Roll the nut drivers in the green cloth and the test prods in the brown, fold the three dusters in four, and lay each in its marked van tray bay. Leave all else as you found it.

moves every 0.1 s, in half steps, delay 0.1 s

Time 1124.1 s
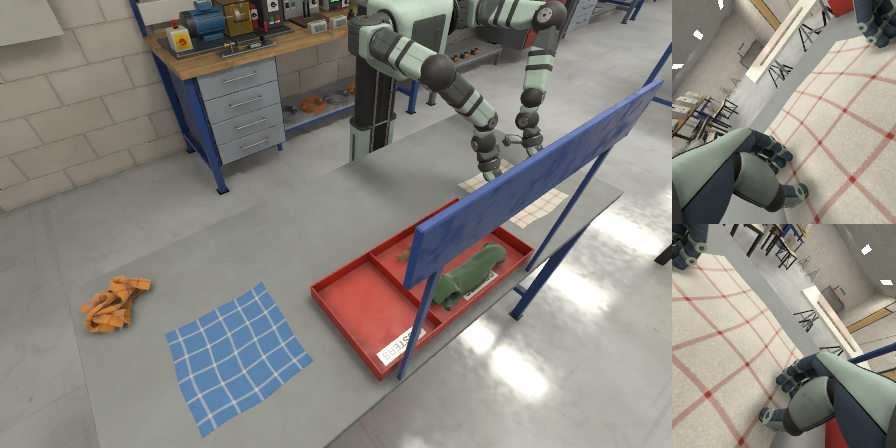C545 R629685464500600500558500418029t512518605i518560605m503559605r489559602e566589480 L671685493501600499442501582029t512482604i518441605m503439605r489441602e660576547

Rt500505500i500495500m500495500r500494500 L500506500t500495500i500506500m500505500r500505500
Rt501505500i500495500m500495500r500494500 Lt500495500i500506500m500505500r500505500
R496506501t501506500i500495500m500495500r500494500 Lt500495500i500506500m500505500r500505500
Rt501506500i500495500m500495500r500494500 Lt501495500i500506500m500505500r500505500
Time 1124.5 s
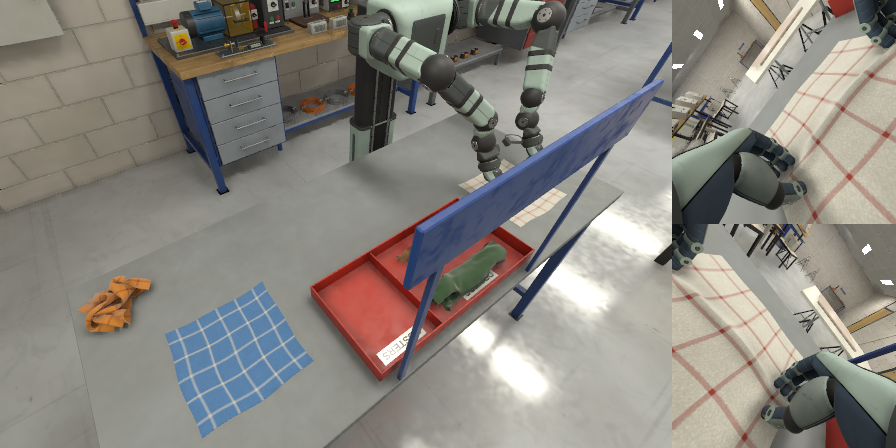C545 R629685464500600500558500418021t512520605i518555605m503554605r489553602e566589480 L671685493501600499442501582021t512479605i518447606m503445605r489446602e660576547

Rt501506500i500495500m500495500r500494500 Lt501495500i500506500m500505500r500505500
Rt500506500i500495500m500495500r500494500 Lt501494500i500507500m500505500r500506500
Rt500507500i500495500m500495500r500494500 Lt501494500i500507499m500505500r500506500
Rt500507499i500495500m500495500r500494499 Lt500494500i500507498m500505500r500506500
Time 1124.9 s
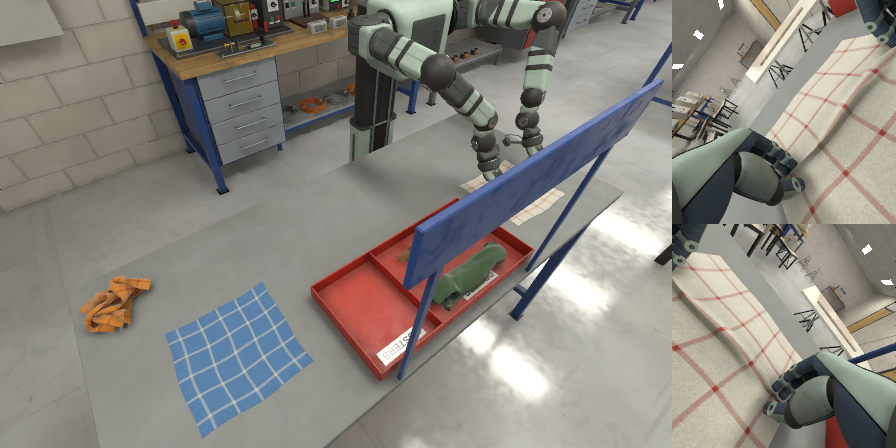C545 R629685464500600500558500418009t512526605i518548605m503547605r489545603e566589480 L671685493501600499442502582008t512474605i518455606m503451605r489453602e660576547

Rt501507499i500495500m500495500r500494499 Lt500494500i500506498m500505500r500506500
R497506499t501507499i500494499m500495499 Lt500494500m500505500r500506500
Rt501503499i500493498m500494499 L499506503t500498499m500506500
Rt501504499i500496499m500498500 Lm500506500
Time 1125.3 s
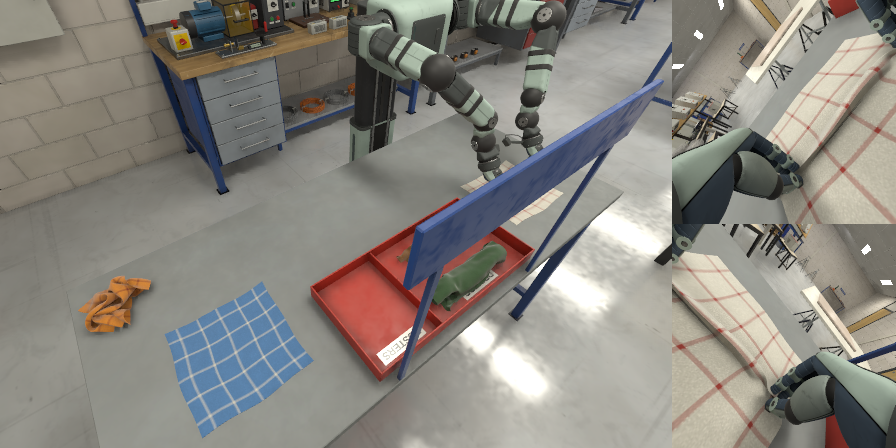C545 R629685464500600500558500418003t512528605i518544606m503543606r489539602e566589480 L671685493501600499442502582001t512471606i519459605m503456606r489459603e660576547

R496508501t501515495i499492497m501497498 Lt501489497i499503499m500502499
Rt503526490i498487495m501495497 Lt502478493i498508497m500503497
R496506501t504533485i498484492m501492495 Lt504468486i497513493m501505495
Rt504529486 Lt504467484i497516492m501508495
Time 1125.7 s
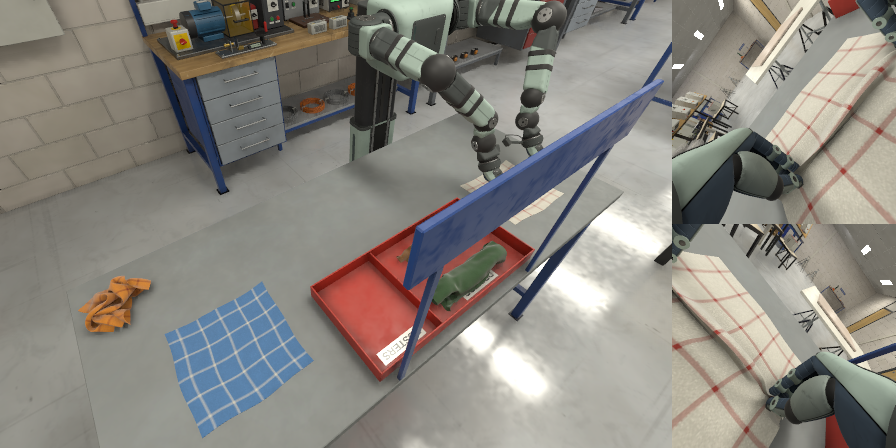C545 R629685463500600500558499418000t512532604i518542605m504541605r489538602e566589480 L671685493501600499442501582000t512471605i518459605m503459605r489461603e660576547

hold
Lt504469485i497516492
R497508503i498483492
hold
L499506503
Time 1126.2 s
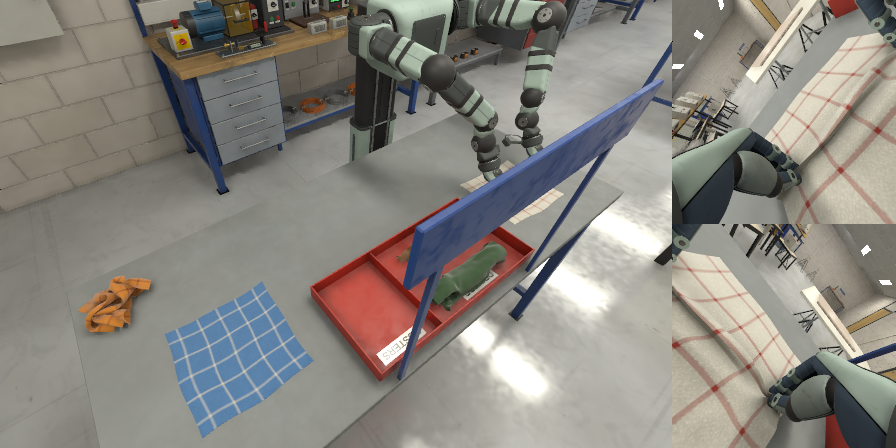C545 R629685463500600499557499418000t512533604i518542606m505542605r489538602e566589480 L671685493501600499442502582000t512468605i517458605m503458605r489461603e660576547

R496506501 Li498517492
hold
L501508502
R497508503
L499506503
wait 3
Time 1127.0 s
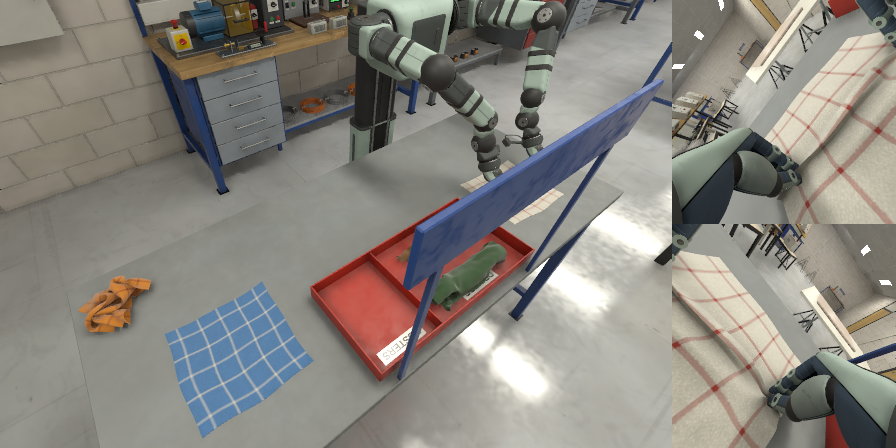C545 R630685463500600499558499418000t512533604i518542606m505542605r489538602e566589480 L671685493501600499442502582000t512469605i518459605m503458605r489461603e660576547

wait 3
R494500502 L499500503
R494492502 L499494503
R496486501 L501486502503500501500
R499482503 L501480502t504468485
R497480503 L499480503t504468484
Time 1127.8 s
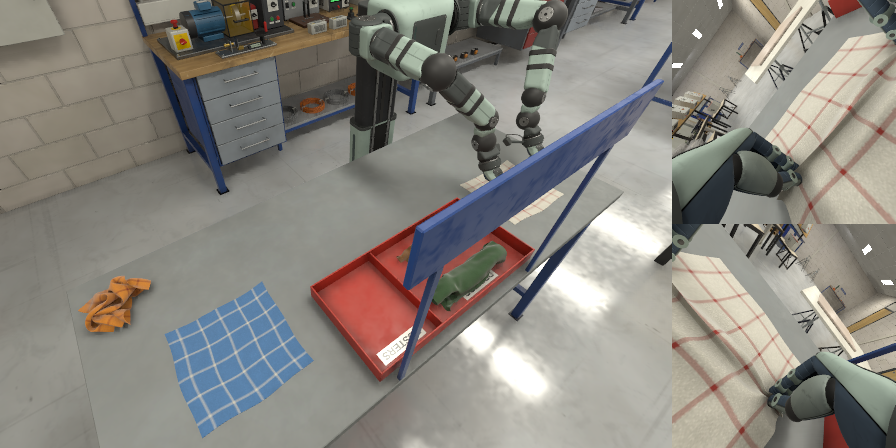C545 R629684463500600500558500418000t512533604i518542606m505542605r489538602e565586479 L671684493500600500442500582000t513469605i518459605m503458605r489461603e660573548

R495482504 L497482505
R496482501 L499484503503502501500
R498484501503500501500 L501484502
R498490501
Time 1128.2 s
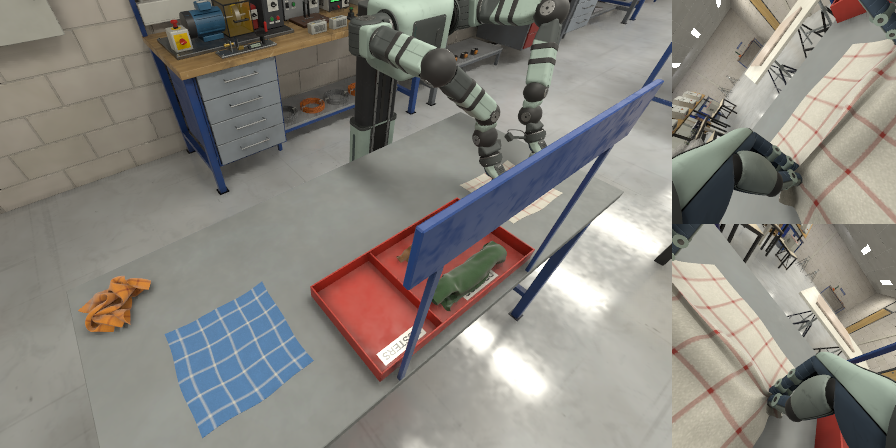C545 R629680464500600500558500418000t512533604i518542606m505542605r489538602e565584479 L671681493500600501443499582000t513469605i518459605m503458605r489461603e660571548

R497496499500500500500
hold
L498498501
R496496501 L498496501
R498486501 L498486501
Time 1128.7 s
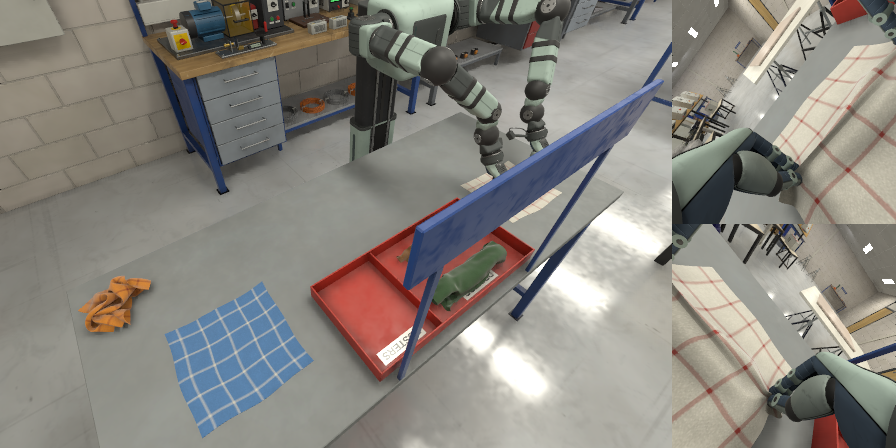C545 R629679464500600501558501418000t512533604i518543606m505542605r489538602e564583479 L671679493499600501443499582000t513469605i518459605m503458605r489461603e660570549

R498474501497500499500 L498474501499498498500
R498468501 L498466501497498499500
R498466501 L497466499
R500468500499500498500 L497468499497500499500
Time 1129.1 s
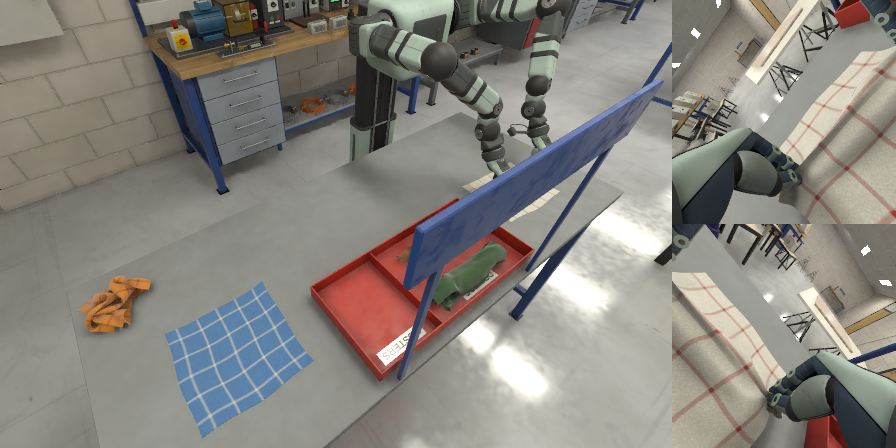C545 R629674464500600500558500418000t512533604i518543606m505542605r489538602e563579478 L671674493500600500442500582000t513469605i518459605m503458605r489461603e660565550

R500468500497500499500 L497468499
R500468500 L497468499499500498500
R501468502 L497468499
R500470500497500499500 L497472499497500499500
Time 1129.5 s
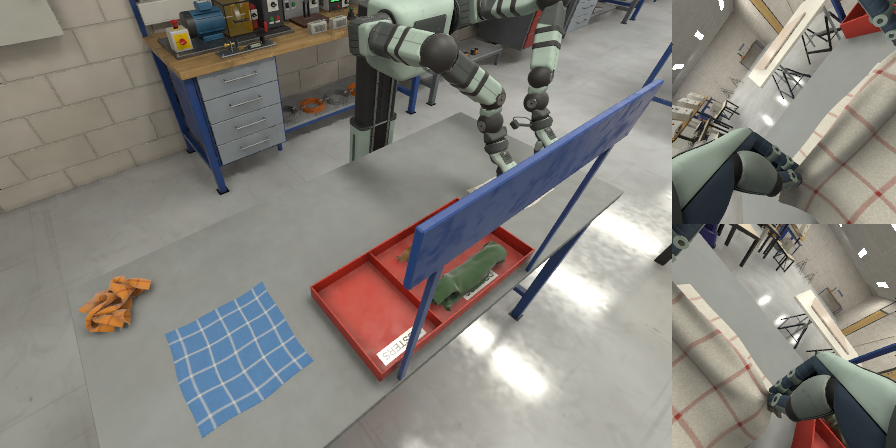C545 R630668463501600499558498418000t512533604i518543606m505542605r489538602e563575478 L671668492501600499442501582000t513469605i518459605m503458605r489461603e660561551

R499472498497500497500 L499472498
R501474497497500497500 L501472496497500497500
R501474497 L501472496497500497500
R501474497497500497500 L501474497497500497500m501509496
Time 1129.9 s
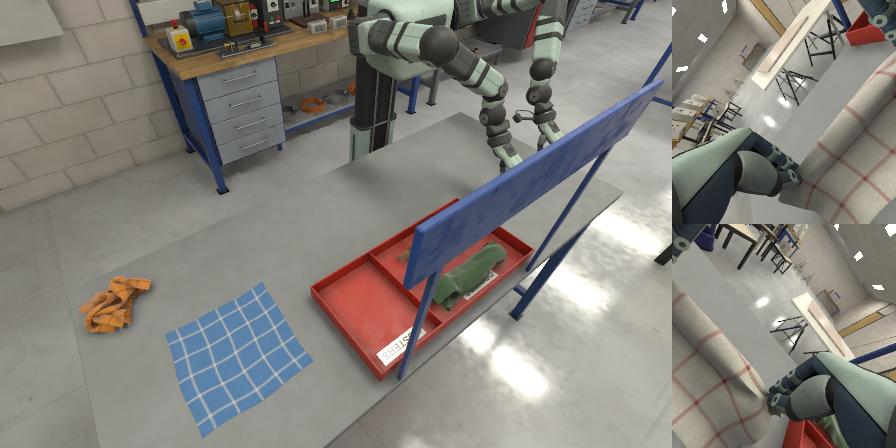C545 R630662463502600497558496418000t512533604i518542606m505542605r489538602e562571478 L671662492502600497442503581000t513469605i518459605m503458605r489461603e659557553

R499474498497500497500 L501474497497500497500
R499474498497500497500e495494497 L501474497497500499500
R501472497497500499500e495496497 L501472497497500499500t504467484i497517492
R501474497496500499500e496492501 L501474497497500497500m502507496
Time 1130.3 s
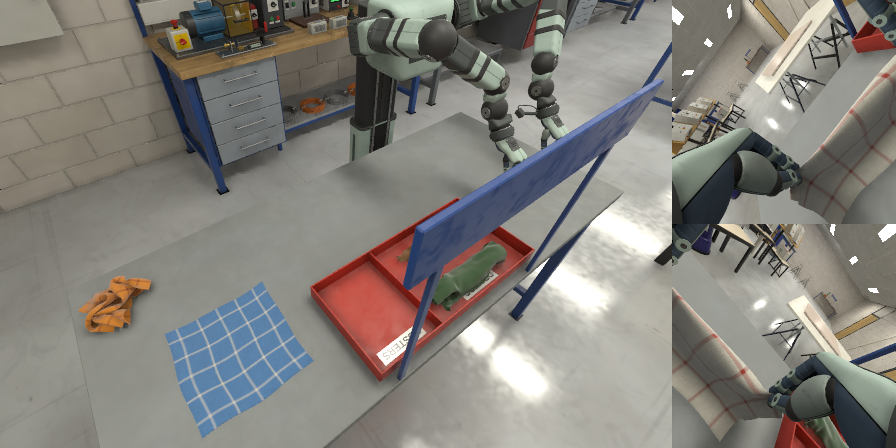C545 R631656462504600495557493418000t512533604i518542606m505542605r489538602e561568478 L672657491504600495442506581000t513468605i518459605m502460605r489461603e658553554

R501476497e499490503 L501476497497500497500
R500484500497500499500e496492501 L499484498497500499500i497518491m502507496
R498492501499500498500e500498500
L498498501
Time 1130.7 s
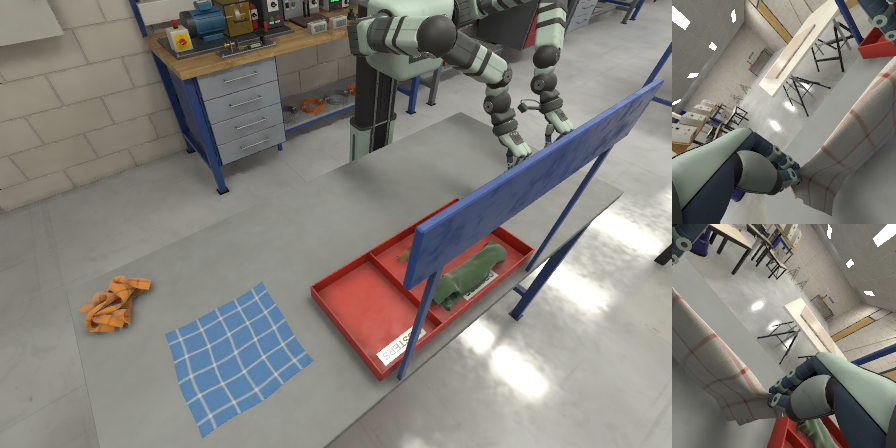C545 R631652461505600492558491419000t512533604i518542606m505542605r489538602e560566478 L673652490505600493442509581000t513468605i518459605m502461605r489461603e658550556

hold
R496500501
hold
hold
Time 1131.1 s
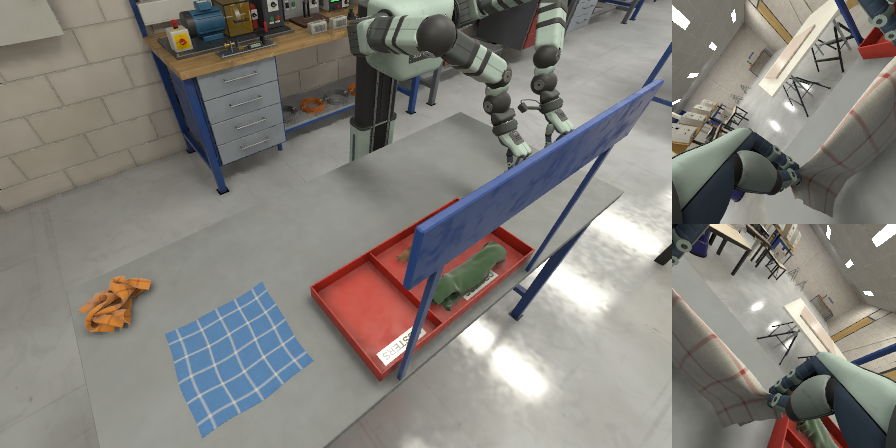C545 R631652461505600493557491419000t512533604i518542606m505542605r489538602e560566478 L673652490505600493442509581000t513468605i518459605m502461605r489461603e658550556

hold
hold
hold
hold
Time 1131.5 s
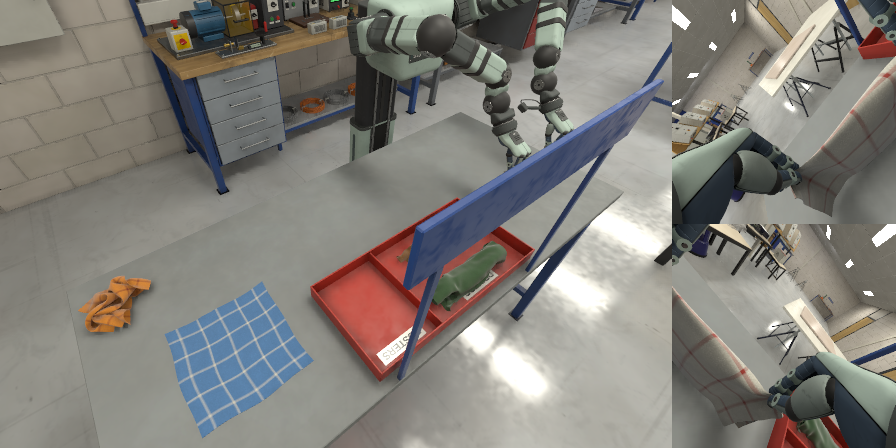C545 R631652461505600493557491419000t512533604i518542606m505542605r489538602e560566478 L673652490505600493442509581000t513468605i518459605m502461605r489461603e658550556

hold
hold
hold
hold
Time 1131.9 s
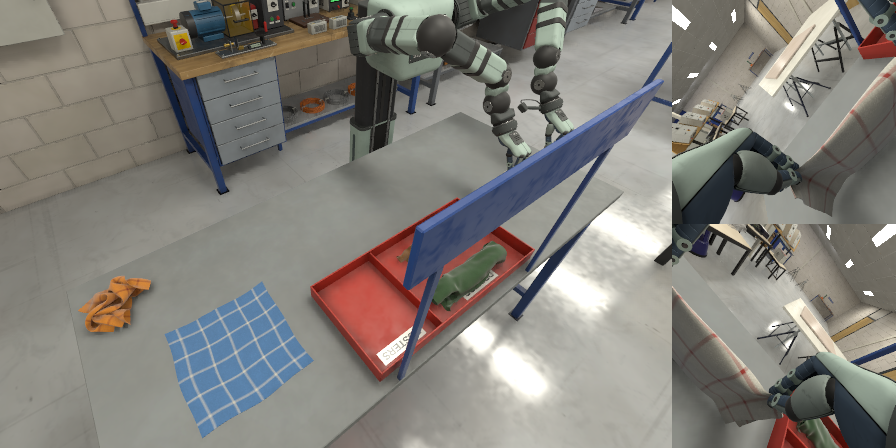C545 R631652461505600493557491419000t512533604i518542606m505542605r489538602e560566478 L673652490505600493442509581000t513468605i518459605m502461605r489461603e658550556

hold
hold
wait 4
R494508508 L492508509
R490516514497500499500 L488516516497500499500
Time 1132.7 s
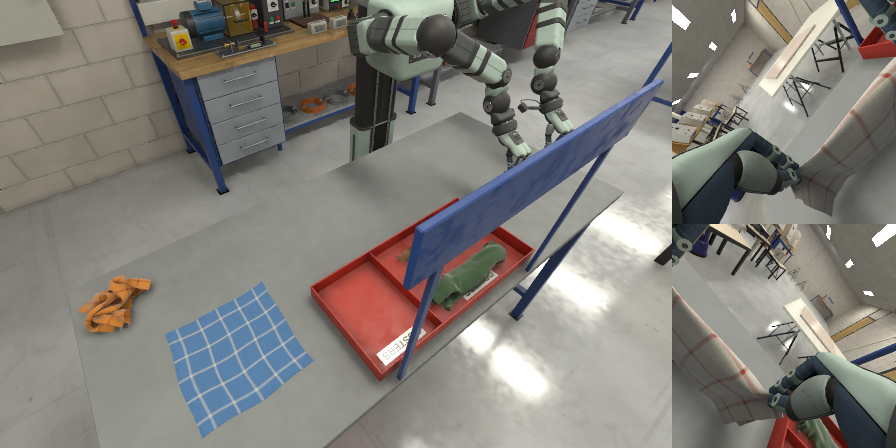C545 R631652461505600493557491419000t512533604i518542606m505542605r489538602e560566478 L673652490505600493442509581000t513468605i518459605m502461605r489461603e658550556

R487520519 L487520519
R487520519 L487518519497500499500
R487516519497500499500 L487516519497500499500
R487512517 L487512519497500499500
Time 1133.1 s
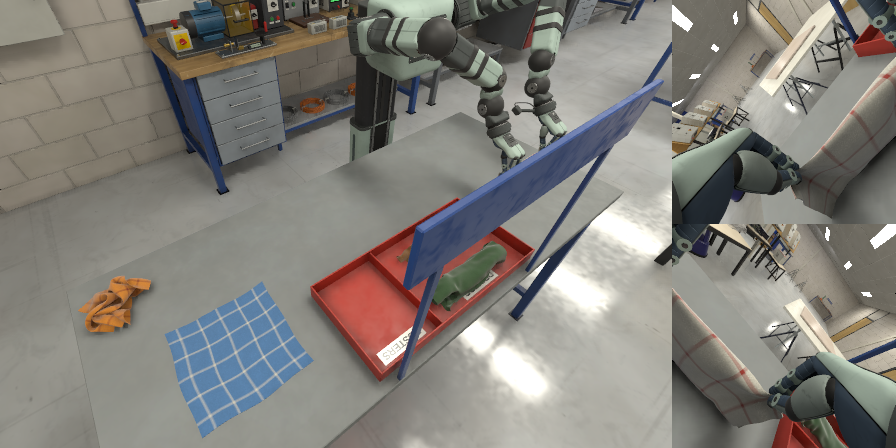C545 R629656464506599492557490419000t512533604i518542606m505542605r489538602e560568478 L670656493506599492443510581000t513468605i518459605m502461605r489461603e659552556

R487510517497500499500 L487510519497500499500
R487510517497500497500 L487510517497500497500
R487510519 L487510517
R487510517497500499500 L487510517497500499500
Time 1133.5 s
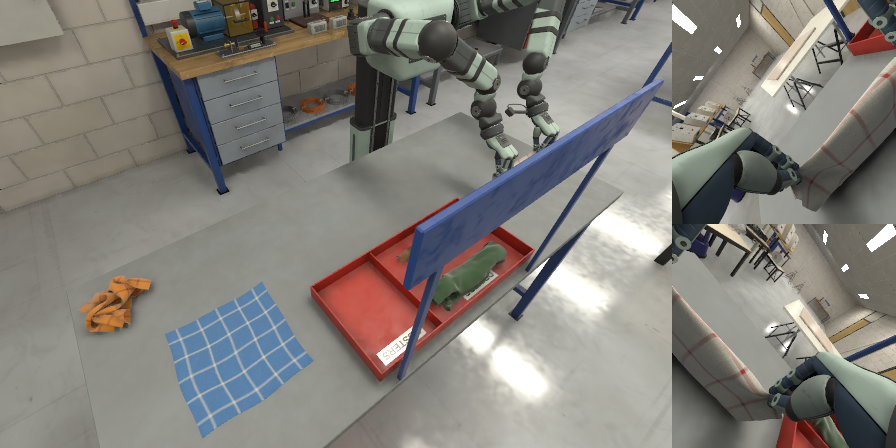C545 R627659468507599490557487419000t512533604i518542606m505542605r489538602e561569478 L668659497507599489443513581000t513468605i518459605m502461605r489461603e659553555

R487512517497500499500 L487512519497500499500
R487516519 L487516519
R487518519499500498500 L487518519497500499500
R487518519497500499500 L487516517
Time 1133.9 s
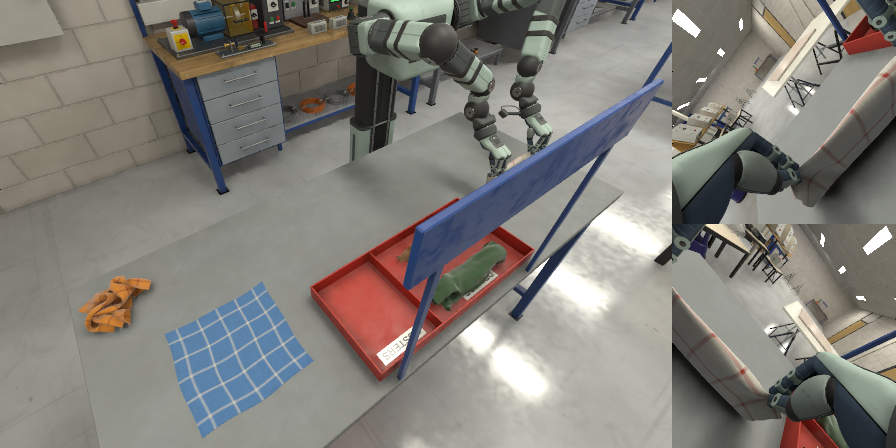C545 R624662472508599488557486419000t512533604i518542606m505542605r489538602e562571479 L665663501508599488443515581000t513468605i518458605m502461605r489461603e660556554

R487516519497500499500 L487516517497500499500
R487516519497500499500 L485516519
R487516519497500499500 L485518519497500499500
R487516519497500499500 L487516517
